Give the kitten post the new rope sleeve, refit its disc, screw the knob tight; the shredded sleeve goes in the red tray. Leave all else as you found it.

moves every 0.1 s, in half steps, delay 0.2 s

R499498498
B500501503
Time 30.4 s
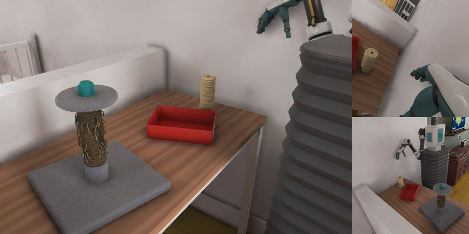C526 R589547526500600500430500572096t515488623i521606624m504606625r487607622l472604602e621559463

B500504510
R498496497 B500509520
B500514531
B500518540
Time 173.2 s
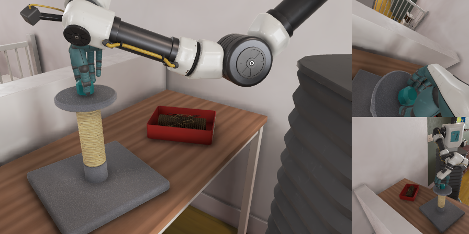C526 R445559413500600499440501580049t515515624i520579626m504578625r487578622l473580610e536541394

R502496499500396500500i501499500
R502496499500396500500
R502496499500394500500
R503496498500396500500
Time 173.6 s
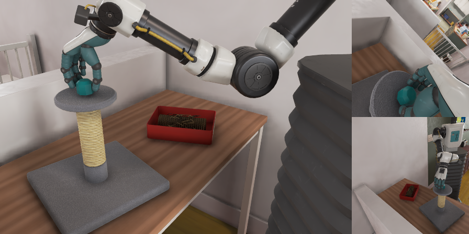C526 R445559413500600500404500528048t515516624i521578626m504578625r487578622l473580610e539547403

R503496498499396498500
R502496499499396498500
R502496499499396498500
R502496499499394498500
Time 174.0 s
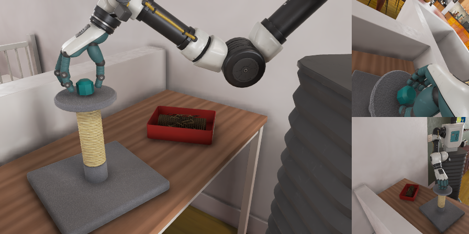C526 R445559413500600501411500454047t515516624i521578626m504578625r487578622l473580610e537545419

R504496499499394498500t500504500i500495500m500496500r500496500l500498500
R503494498497406500500t500506500i500494500m500494500r500494500l500494500
R503494498499420498500t501516497i499491498m501496499r500494500l500493500
R503494498500436500500t500504500i500493500m500495500r500494500l500494500
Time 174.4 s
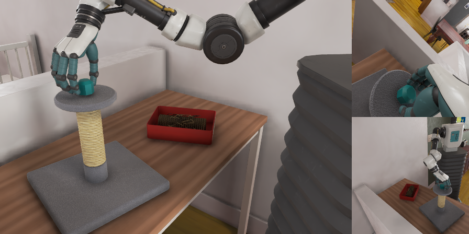C526 R445559413500600501466501406046t515516624i521577626m504577625r488578622l473580610e526532425

R506494498500454500500t500497500i500499500m500495500r500494500
R506494498500470500500i500501500l500496500
R504496499501482502500t500505500i500495499m500499500r500495500l500495500
Rt502524494i499485496m501496498
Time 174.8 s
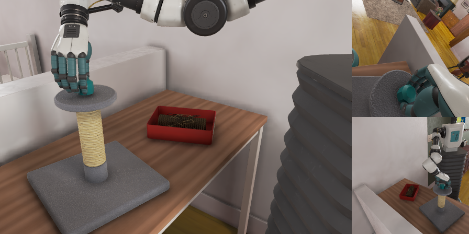C526 R445559413500600499513499401035t516522624i521571626m504570625r488570622l472572610e516516422

R504496499500502500500t504539485i499476493m501491496
R504496499500518500500t503536486
R503496498500540500500t503530489i500479494m500492497
R503494498500560500500
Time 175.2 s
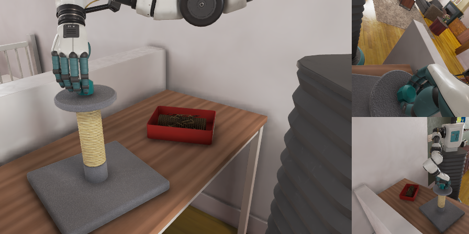C526 R445559413500600500520500402031t515525624i521571625m504569625r488565622l472568610e514512421

R503494498500576500500t504527491m500493498
R503496498503586500500t505523493i498482495m500494499
R502496496503594500500t506521494i498483496m500495499
R502496496500600500500t506518495i498484496m501496499
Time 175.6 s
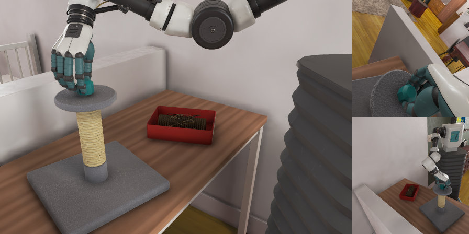C526 R445559413500600500482500402029t513526623i523571626m504568624r488565622l472568610e522527425

R502496496500604500500t505520494
R502496496500604500500t505521494
R501496494501604502500t505520494m500497499
R501496494503604500500
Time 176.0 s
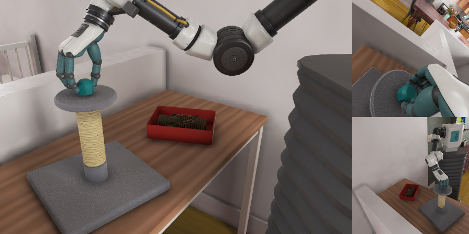C526 R445559413500600500423500437030t514524624i522571626m504568625r488565622l472568610e535542424

R501496494502606499500
R499496496502604499500t505522494
R498496494502604499500
R498494494502604499500t506523493
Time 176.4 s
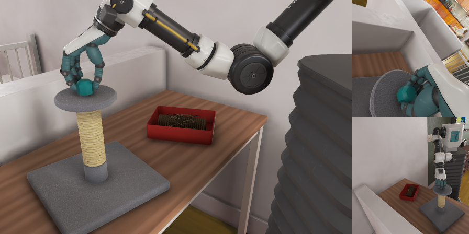C526 R446559413500600499400500507030t514524624i522570626m504567624r488565622l472568610e540547408

R497494495502606499500
R497494495502604499500
R497494495502606499500
R498494497502604499500
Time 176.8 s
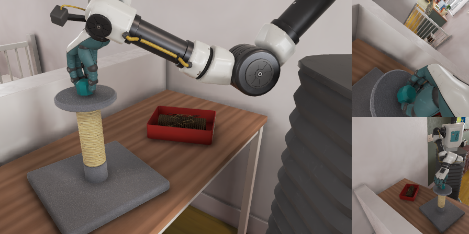C526 R446559413500600499431501573030t513524624i522570625m504567624r488565622l472568610e537542395

R496494498502592499500t508523493
R496494498502576499500
R497494500502546499500
Rt510523493
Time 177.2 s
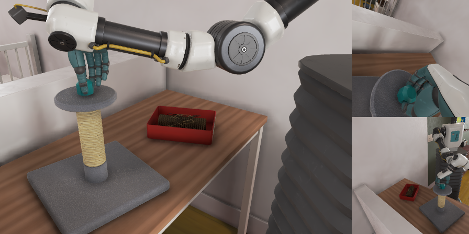C526 R446559413499600500495500600030t513524624i521570625m503568624r488565622l472568610e526529391

R498492501499504498500
hold
hold
R497494500500496500500t505513497i499491498m500498499
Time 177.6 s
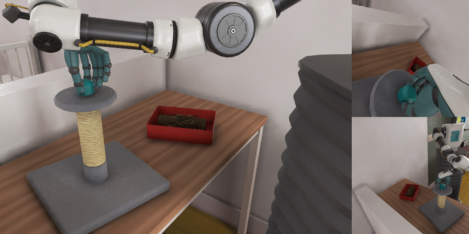C526 R446559412500600500516500599030t514524624i521570626m503568624r488565622l472568610e521523391

R497494500500492500500t500501500i500499500m500499500
R497494500500484500500t500498500i500502500m500502500r500502500l500502500
R497494500500472500500t500496500i500504500m500504500r500505500l500505500
R499494498499446498500t501493500i500508500m501509500r500512500l500513500
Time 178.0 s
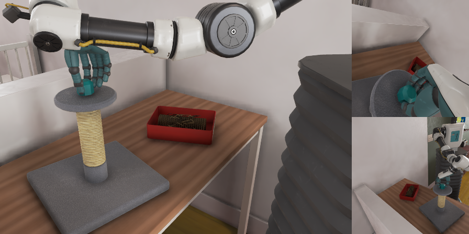C526 R446559413500600500514500599031t514524624i521571626m503568624r488565622l472568610e522523391

R503494498499420498500t502493500i500506500m501509500r500512500
R506496498500404500500i500503500m501506501
R506496498500398500500t501499500l500502499
R503496498500396500500
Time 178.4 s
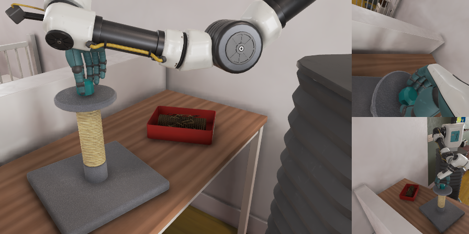C526 R445559413500600499478501598046t514517624i521578626m504576625r487575622l472579610e528533392

R502496499501396502500m500499500
R502496499501396502500
R502496499500396500500
R502496499500396500500
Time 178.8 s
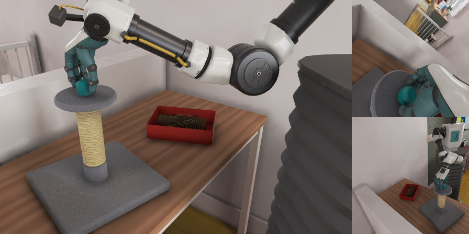C526 R445559413500600499418500558048t515515624i521578626m504578626r487578622l472580609e538544397

R502496499500394500500
R503496498500396500500
R503496498499396498500
R502496499499396498500
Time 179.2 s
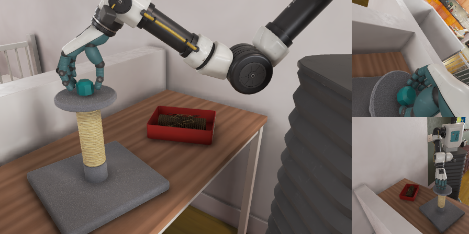C526 R445559413500600500401500486048t515516624i521578626m504578625r487578622l472581609e539547412

R503496500499396498500
R503496500499394498500
R502496499499396498500t500506501i500493500m500494500r500494500l500493500
R503494498497410500500t500504500i500497500m500499500
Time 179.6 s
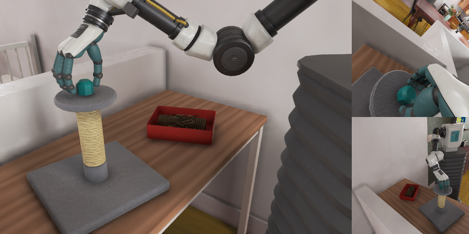C526 R445559413500600501437501423048t515516624i521578626m504578625r487578622l472581609e532539425

R503494498498422501500t501519497i499490498m500495499r500493500l500494500
R506494498500440500500t500504500i500494500m500495500r500494500l500494500
R505494497500456500500t500499500i500498500m500495500r500495500
R505494497500472500500t500496500i500501500m500496500
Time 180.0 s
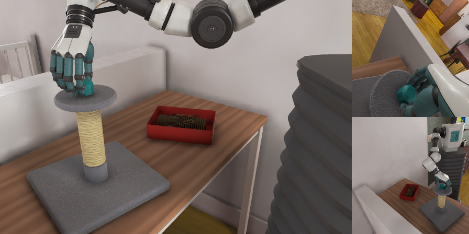C526 R445559413500600500498500400037t515522624i521573625m504575625r488573622l472574609e519522424

R504496499502486499500t500509498i500495498r500497500l500497500
Rt502528492i500484496m500494498
R504496499501504502500t504542483i499476493m500490496
R504496499501522502500t505544480i499474491m500488495
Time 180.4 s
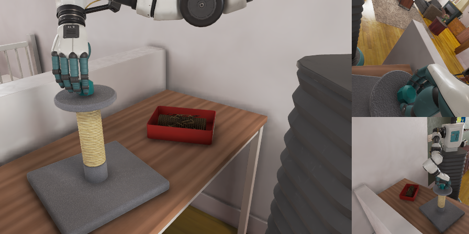C526 R445559413500600500521499402035t515521624i521572625m504570625r488567622l472569609e514512420

R503496498500544500500i499472491m501487495r500499500
R503494498500562500500t505540482i499473491l501499500
R504496495501578502500t506536485i499475493m501489497
R502496496501588502500t506530489i499479495m501491497
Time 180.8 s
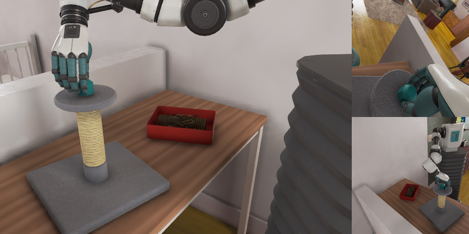C526 R445559413500600500505500400029t514526623i521572625m503569624r488566622l472568609e517519423

R502496496500596500500t505523493i499484496m501493498
R502496496500602500500t505519495i498487497m501495498
R501496494501604502500t505517495
R501496494503606500500t505516496i499489498m500496499
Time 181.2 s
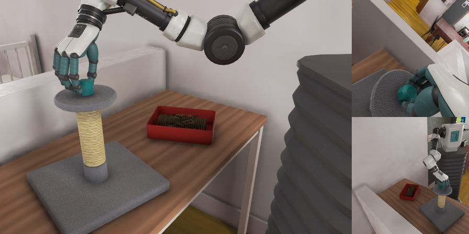C526 R445559413500600500448500415030t513526624i522571626m504569625r488565622l473567609e530536426

R501496494502606499500t505518496i499488498
R501496494500604500500t506524493i499485496m500495498
R499496496503604500500t506526492
R499496496503606500500t507525492
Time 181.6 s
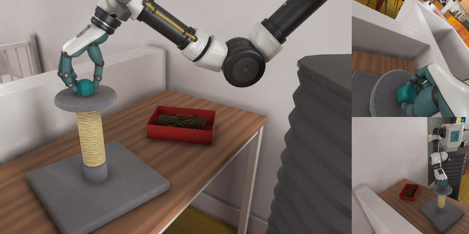C526 R446559413500600499404500473031t513524624i521571626m504568625r488565622l473567609e538546416

R499496496503606500500m500496499
R499496496502604499500
R497496495502604499500
R497494495503604498500
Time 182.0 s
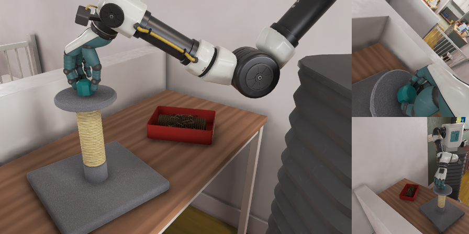C526 R446559413499600499411500546030t514524624i521570625m504568624r488565622l473567609e539546399

R497494495502606499500
R496494498502602499500
R496494498502590499500
R497494500502570499500
